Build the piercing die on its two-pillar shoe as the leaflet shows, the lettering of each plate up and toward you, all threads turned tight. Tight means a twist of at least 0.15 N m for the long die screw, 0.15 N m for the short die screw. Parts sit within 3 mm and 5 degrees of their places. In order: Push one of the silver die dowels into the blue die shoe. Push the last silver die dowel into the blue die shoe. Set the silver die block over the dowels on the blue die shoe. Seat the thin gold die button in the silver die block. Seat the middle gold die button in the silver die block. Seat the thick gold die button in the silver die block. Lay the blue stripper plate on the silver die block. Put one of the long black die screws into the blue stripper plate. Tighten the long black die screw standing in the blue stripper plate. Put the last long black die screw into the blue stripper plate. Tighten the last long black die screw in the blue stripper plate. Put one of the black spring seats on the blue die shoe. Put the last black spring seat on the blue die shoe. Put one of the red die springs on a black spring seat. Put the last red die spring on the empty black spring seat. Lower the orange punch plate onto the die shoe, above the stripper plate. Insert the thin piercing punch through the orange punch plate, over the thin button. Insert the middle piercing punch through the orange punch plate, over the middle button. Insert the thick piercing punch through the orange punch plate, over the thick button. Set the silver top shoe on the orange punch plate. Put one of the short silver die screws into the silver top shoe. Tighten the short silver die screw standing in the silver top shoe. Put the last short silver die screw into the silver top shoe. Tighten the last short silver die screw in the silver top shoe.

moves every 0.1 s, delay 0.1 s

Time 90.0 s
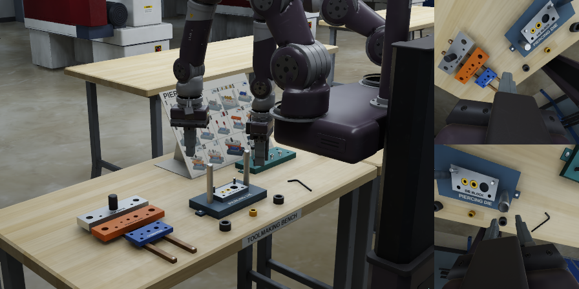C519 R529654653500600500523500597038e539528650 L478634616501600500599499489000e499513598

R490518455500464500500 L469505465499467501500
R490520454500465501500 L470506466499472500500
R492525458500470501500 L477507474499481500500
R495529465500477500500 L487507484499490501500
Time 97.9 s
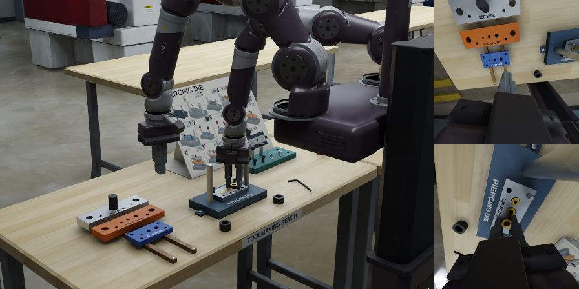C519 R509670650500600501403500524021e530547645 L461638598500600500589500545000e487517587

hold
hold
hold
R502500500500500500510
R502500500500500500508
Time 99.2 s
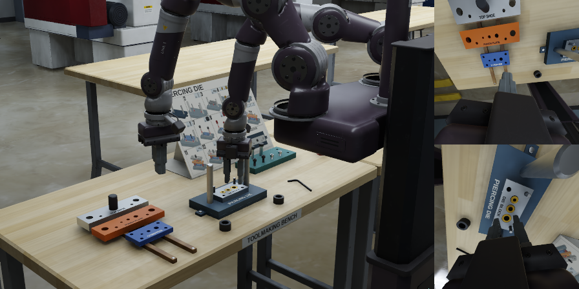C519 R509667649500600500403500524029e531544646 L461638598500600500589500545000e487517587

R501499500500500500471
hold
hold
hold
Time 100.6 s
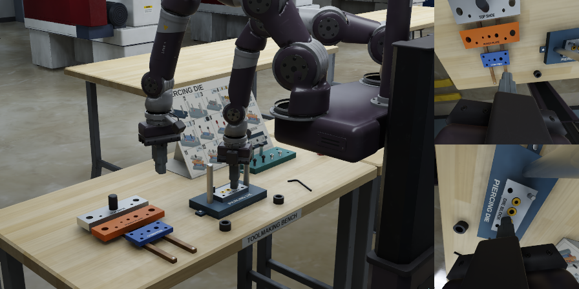C519 R509671649499600500403499524000e531547646 L461638598500600500589500545000e487517587

hold
R502509500
R501505500
hold
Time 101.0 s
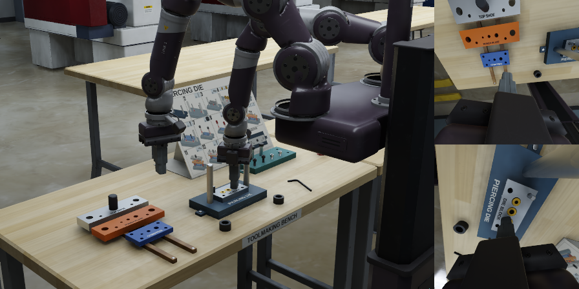C519 R509671649500600500403500524000e531548646 L461638598500600500589500545000e487518587

R501504500
hold
hold
R500501500 L499503498500503500500
R500497500 L497508495500508500540
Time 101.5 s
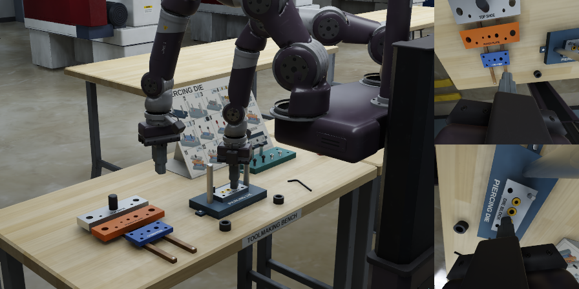C519 R509671649500600500403500524000e531548646 L461638598500600500589500545000e487517587

R500489500500502500500 L496515493500516500540
R501479500500504500500 L496521492500523501540
R502466502500508500500 L496523492500529501538
R504456504500513500500 L496523491500532501500
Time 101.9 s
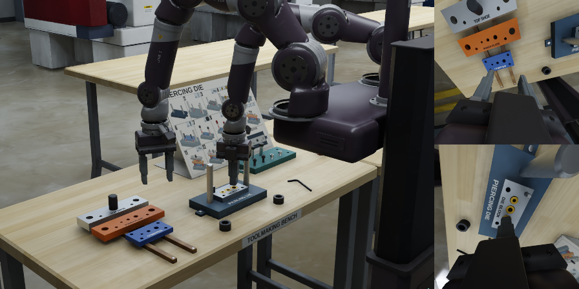C519 R508666649500600500404500527000e531543645 L458645596500600500597500525059e483523586

R507450509500520500500 L496523492500533501500
R510448515500525500500 L496523493500534501500
R515452523500528499500 L496523493500534500500
R519458531500531499500 L496524493500533500500
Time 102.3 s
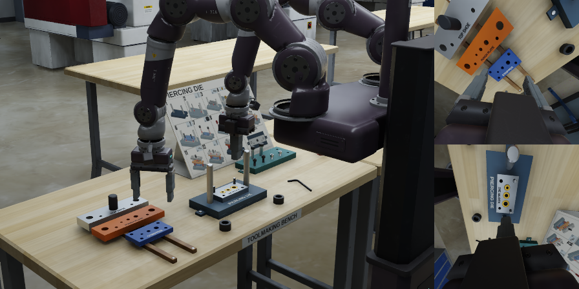C519 R511646653499600500415499552000e539525647 L456655592500600500597500476078e478532585

R523468538500533499500 L496526492500531501500
R527478543500534499500 L496526493500527501500
R530488547500533499500 L498521495500517501500
R531495549500532500500 L500514498500507501500
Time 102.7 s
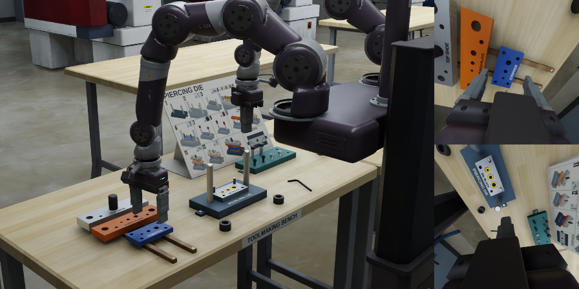C519 R520632668499600500448500585000e550513656 L454667589501600500576500435078e474543583

R531500549500530500500 L501507500500502501500
R530502549501528499500 L501503500
R529506546501523499500
R525511540501518500500
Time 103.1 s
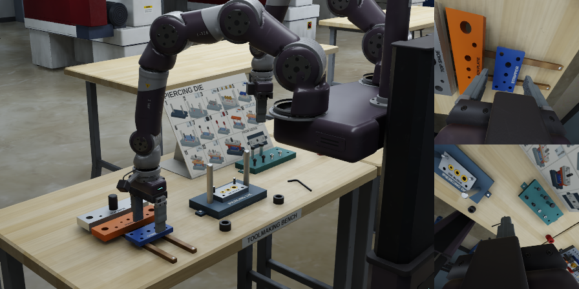C519 R532631689499600500490500599000e558512670 L453671589500600500571500430078e473547583

R518514526500512500500
R509514513501506499500
R504509505501503499500 L501500499500501500500
R502503501
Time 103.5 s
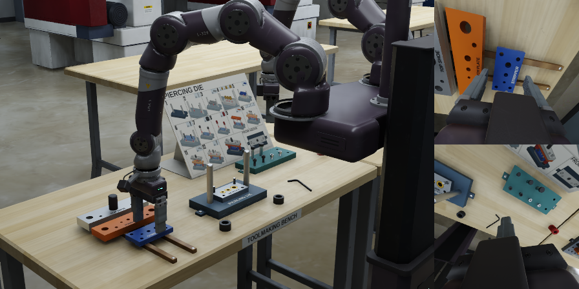C519 R539637701500600500509500600000e562517679 L453671589500600500572500430078e473547583

hold
hold
L501506501
L501513502
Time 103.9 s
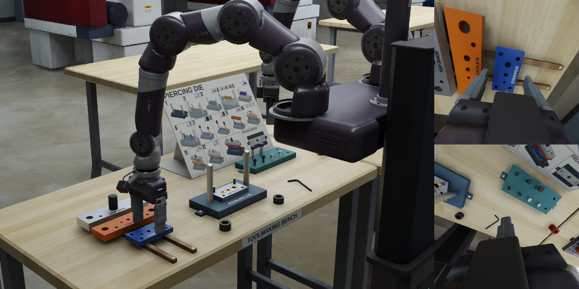C519 R540638701500600500510500600000e561518679 L453672589500600500571500430078e473547583

L501515501
L501512500
hold
hold
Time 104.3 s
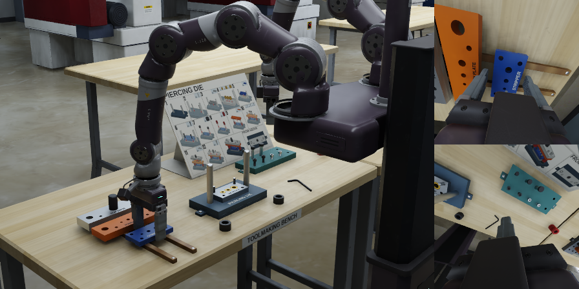C519 R539638701500600500510500600000e561518679 L453678589500600500571500430078e472553583

hold
L501499500500500500460
L501500500500500500460
L501500500500500500460
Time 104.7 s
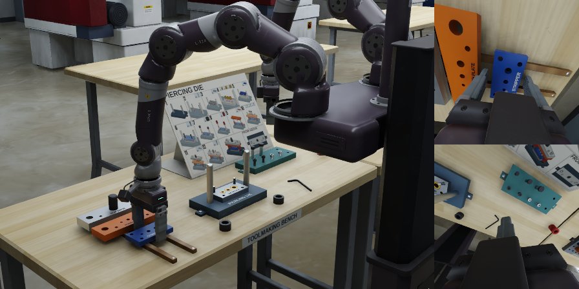C519 R540638701500600500510500600000e561518679 L453678589500600500571500430077e472553583

L501499500500500500490
L501499500500500500490
L501499500500500500490
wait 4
L502491499
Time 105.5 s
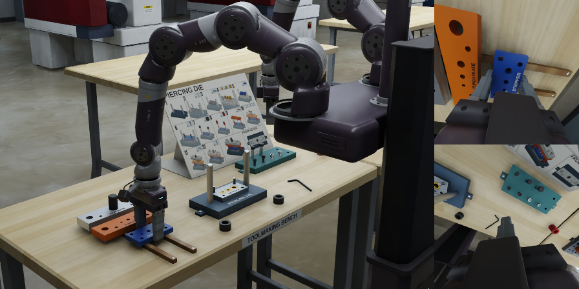C519 R540638701500600500510500600000e561518679 L453678589500600500571500430058e472553583

L504483500
L515477504
L530475509
L542479515
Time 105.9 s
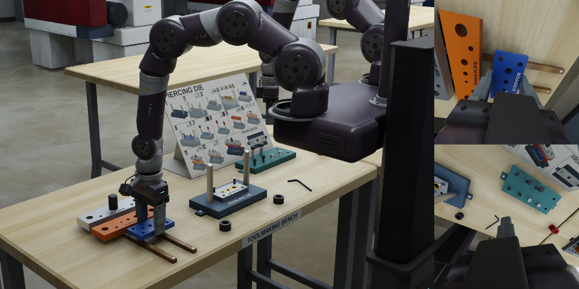C519 R539638701500600500510500600000e561518679 L456673590500600500571500430058e473548584

L549485519e522485524
Re500501501 L551490523e533491524
Re500500501 L549492526e543495523
L548492530e545495524
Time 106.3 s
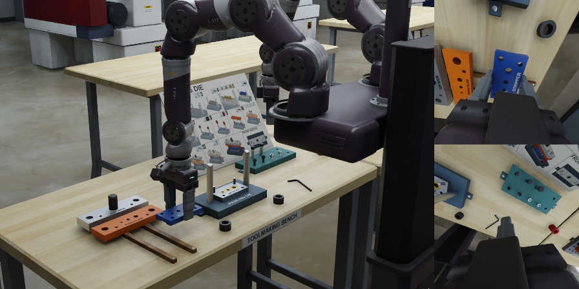C519 R539638701500600500510500600000e561518679 L475667597500600500571500430058e483540593

Re500502500 L546491533e545495524
Re500501501 L543491536e546496522
Re499500502 L540491539e546497518
L537491541e542498519
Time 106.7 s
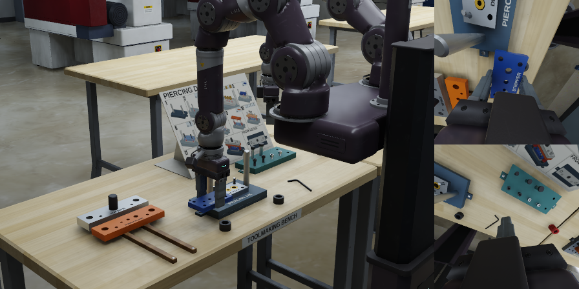C519 R540638701500600500510500600000e561518679 L495664610500600500571500430058e501538604

L535491543e536498521
Re500501501 L531493543e531501521
L527495539
L518498528
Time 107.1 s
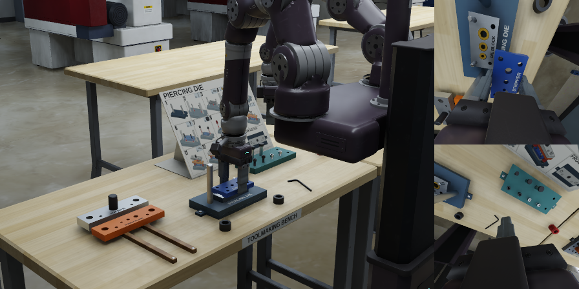C519 R540638701500600500510500600000e561518679 L509662628499600499571500430058e518537612

L510501516
L504501508
L502500503
L501498501
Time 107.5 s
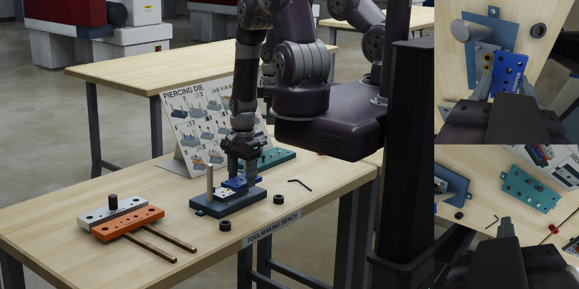C519 R540638702500600500510500600000e561518679 L515663636500600500571500430058e522539616

L501498500
L501498500
hold
hold
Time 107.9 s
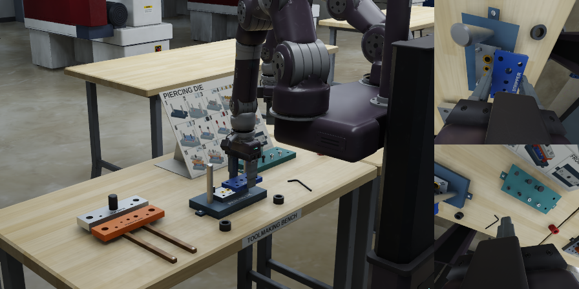C519 R540638701500600500510500600000e561518679 L515663637500600500571500430058e523539617

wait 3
L500498498
hold
L500498498
hold
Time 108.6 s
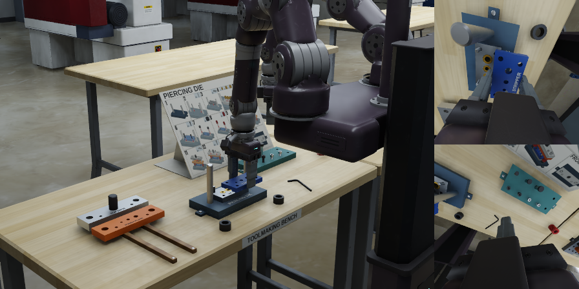C519 R540638702500600500510500600000e561518680 L515663637500600500571500430058e522539617

hold
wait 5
L495498503
L490498508
L484499514
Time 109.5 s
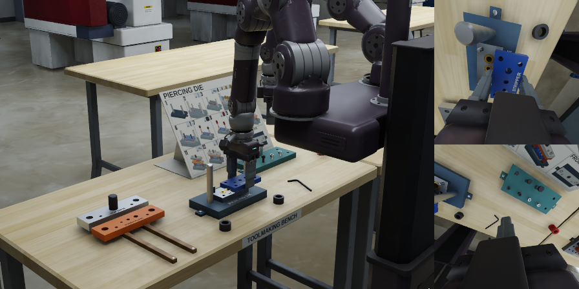C519 R540638701500600500510500600000e561518679 L513663638500600500571500430058e522539617

L481500517
L484500514
L489499510
L495499505
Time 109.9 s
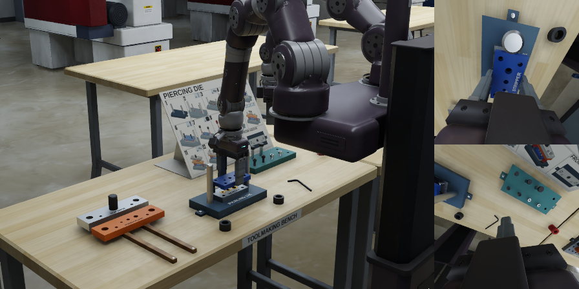C519 R540638702500600500510500600000e561518679 L506664644500600500571500430058e518542619

L499499501
L501500499
L500501499500501500500
L500501499
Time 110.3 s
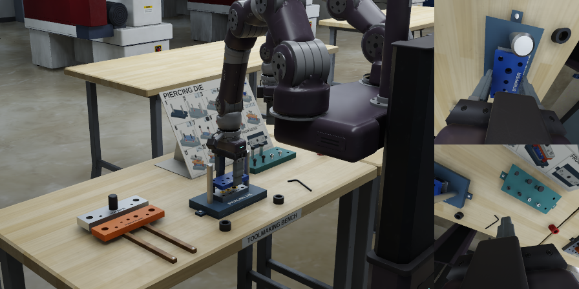C519 R540638701500600500510500600000e561518679 L506665645500600500571500429058e517544619

L500501499
L501502499
L501502499
hold
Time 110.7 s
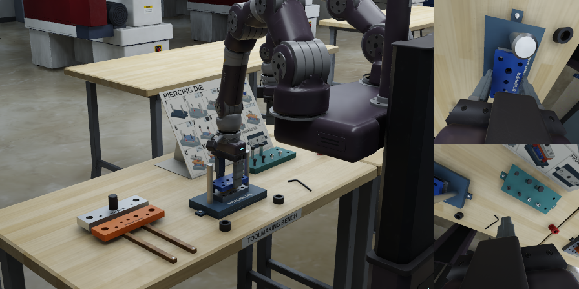C519 R540638701500600500510500600000e561518679 L506667645500600500570500429058e517545620

hold
hold
hold
L501502499
L501506499500499500500
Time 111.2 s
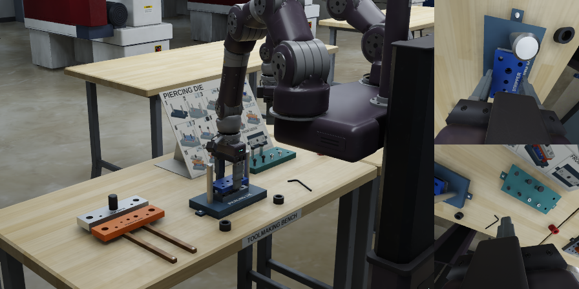C519 R540638702500600500510500600000e561518679 L505667645500600500570500429058e517546620

L500507499
L500504499
L500501499
hold
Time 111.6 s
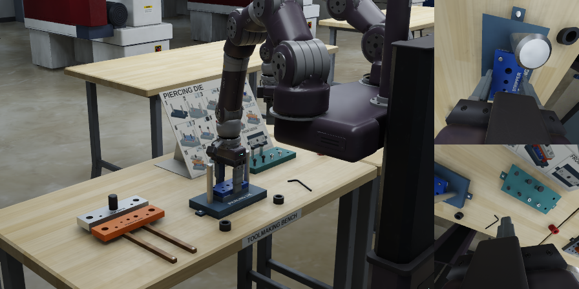C519 R540638702500600500510500600000e561518679 L505671646500600500571500430058e516549621

hold
hold
R497502500500498500500 L500501499500500500512
R493507502500495500529 L501499499
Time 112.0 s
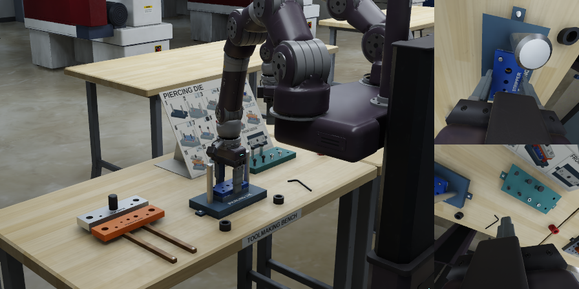C519 R540638702500600500510500600000e561518680 L505671646500600500571500430058e516549621

R489517504500488500500 L501493498
R486527506500480500500 L500483498500499500500
R484534507500473501500 L498473497500496500500
R483537507500469501500 L494464494500493500500
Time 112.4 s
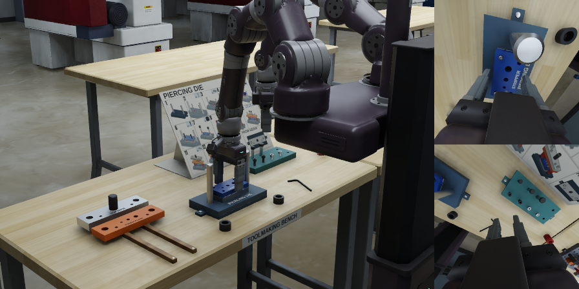C519 R535645704501600500492500600029e557526682 L505668645500600500571500430070e517546620

R484537506501471501500 L485460488500488500500
R487535504501477501500 L476460481500483500500
R492525502501486501500 L468465475499479500500
R497515500501494501500 L462471471499476500500
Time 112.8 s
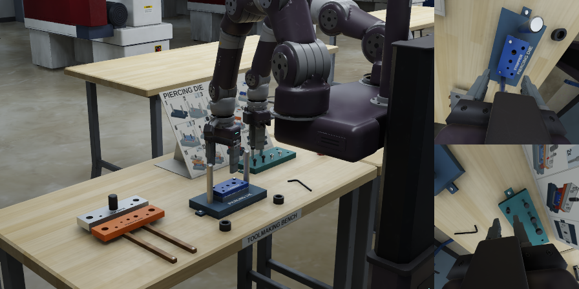C519 R528661707500600499453501588029e552542685 L499652641500600501582501443070e515532613

R499507500 L459477469500474500500
R500503500 L458481468500472500500
R501501499500500500500 L458485467499472500500
R501500499 L457487467499472500500
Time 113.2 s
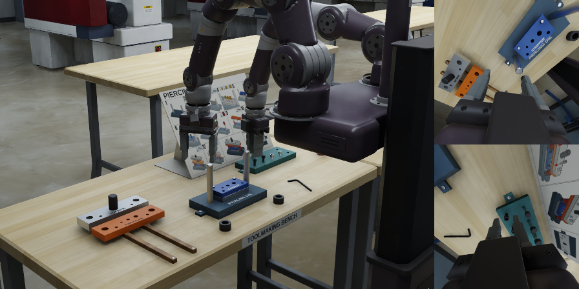C519 R527666707500600500449500586029e551547685 L482641629500600501597500478070e506524602

L456489467499472500500
L455490467499473501500
L456490466499475501500
L457491467499477500500
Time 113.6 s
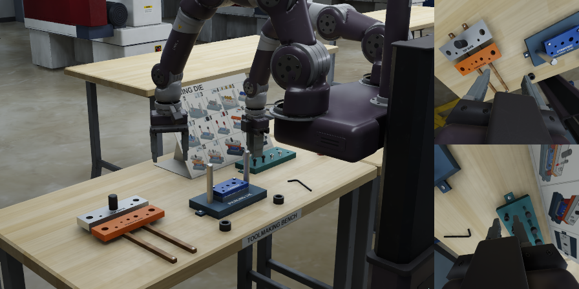C519 R527666707500600500449500586029e551547685 L463637616500600501598500518070e497523593

L460495469499481500500
L465501473499486501500
L477508482500491501500
Re500500500 L489511491500495501500e493515496
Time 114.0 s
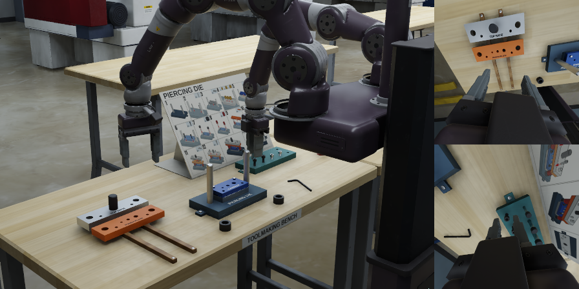C519 R527666707500600500449500586029e551547685 L446635604501600500590499544070e488525585

L496507496
L500502498499499501500
hold
L502499500
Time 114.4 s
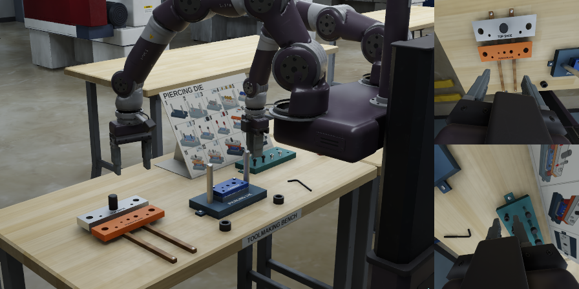C519 R527666707500600500449500586029e551547685 L442638601500600500587500549070e486529584

hold
hold
L501499500
R500499499 L502499501
hold
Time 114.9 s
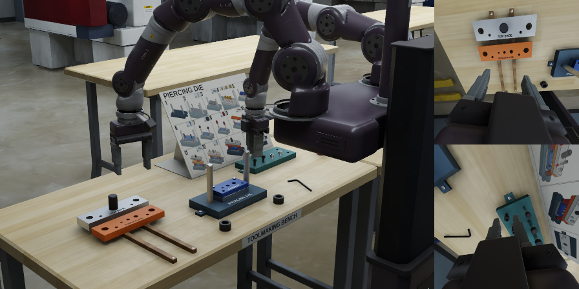C519 R527666707500600500449500586029e551547685 L443638601500600500587500549070e487529584

hold
L501499499
hold
R502502500
R503507501
R503510501
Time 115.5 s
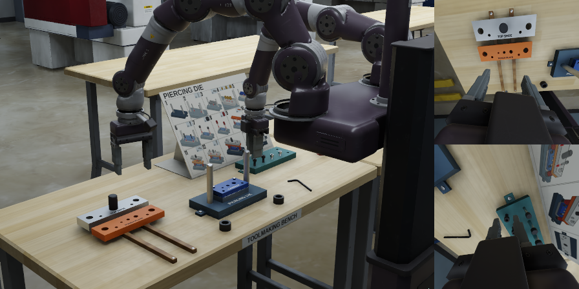C519 R527667707500600500449500586029e551547685 L443638601500600500587500549070e487529584

R502510500
R501506500
hold
hold
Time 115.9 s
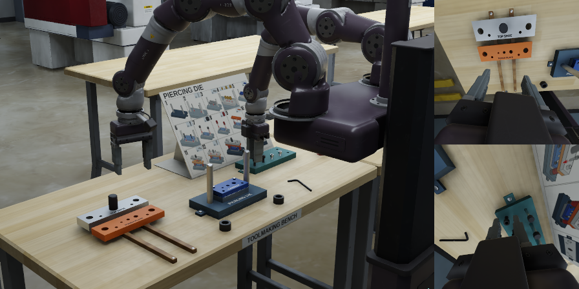C519 R528671707500600500449500586029e551551686 L443638601500600500587500549070e487529584

R501499499500500500471
hold
hold
hold
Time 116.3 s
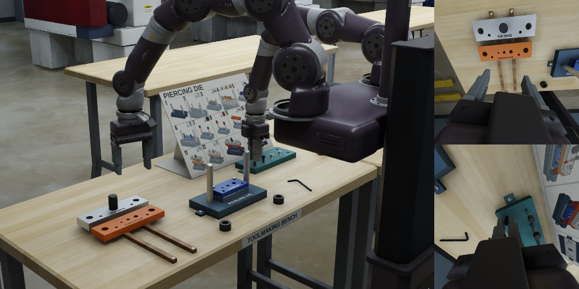C519 R528671707500600500449500586012e551551686 L443638601500600500587500549070e487529584

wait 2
R501492500
R501483500
R501476499500499500500
R501471498500497500500
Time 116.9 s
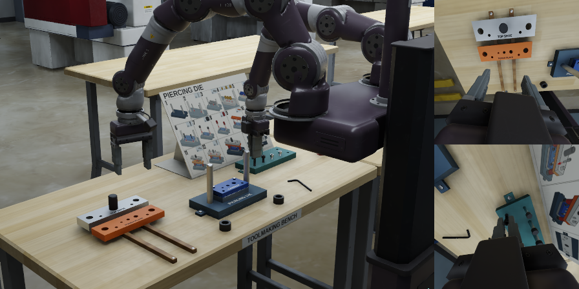C519 R527666707500600500448500586012e551548686 L443638601500600500587500549070e487529584

R499465494500492500500
R496461487500485500500
R491463474500477500500
R488469463500471499500
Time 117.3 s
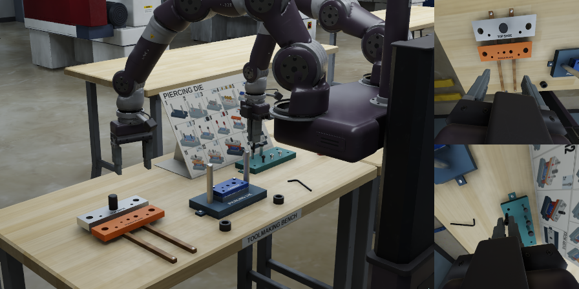C519 R526651703499600501435499576012e552535682 L443638601500600500587500549070e487529584

R486477458499468499500
R485485456499466500500
R485491456499465500500
R486494458499464500500
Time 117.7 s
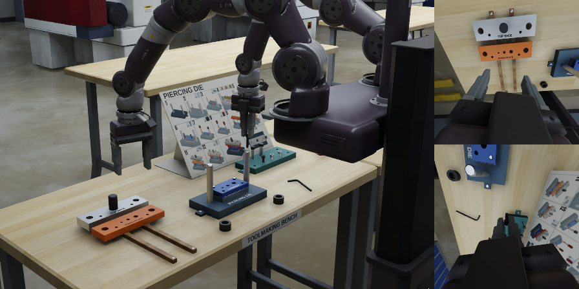C519 R520643685500600501407500537012e549525670 L443638601500600500587500549070e487529584

R486497459499464500500
R486498459499464500500
R486499459500465500500
R486500458500465501500
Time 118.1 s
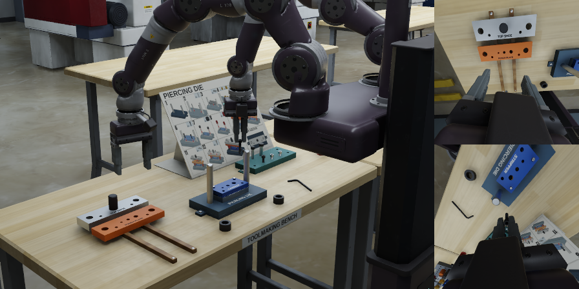C519 R513641668501600500401501485012e544522658 L443638601500600500587500549070e487529585

R485501456499465501500
R485502455499465500500
R485507454499467500500
R485513454499469500500
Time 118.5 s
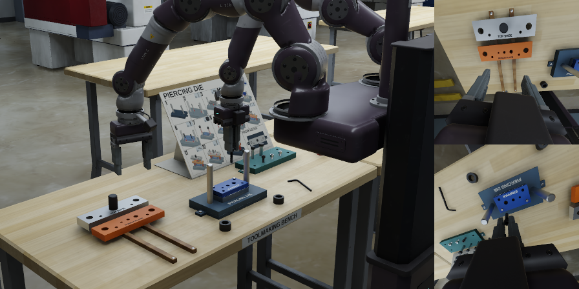C519 R506642649500600501421501438012e539523645 L443638601500600500587500549070e487529585

R488522463499475500500
R492528474499482501500
R496524487499490501500
R500516496500495501500
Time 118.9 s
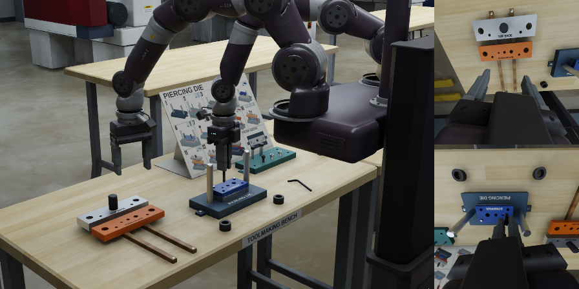C519 R501652635501600500445501416012e534532635 L443638601500600500587500549070e487529585

R501509500
R502505500
hold
R501500499
